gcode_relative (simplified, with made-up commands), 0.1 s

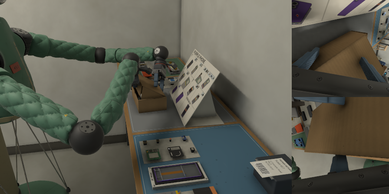R 709 87 116, 7 57 -82, 9 -82 -57, 0. L 842 114 81, -15 -60 -79, -34 -71 61, 108. Base. Camera 686 -1261 650, 5 91 -41, 100 -8 -4

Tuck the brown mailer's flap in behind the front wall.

T1 G91 G1 X-1.6 Y-0.4 Z-3.3 A0.1 B-1.8 C-1.3 S0.0
T2 G91 G1 X0.1 Y0.1 Z-2.1 A0.0 B0.0 C0.0 S107.6
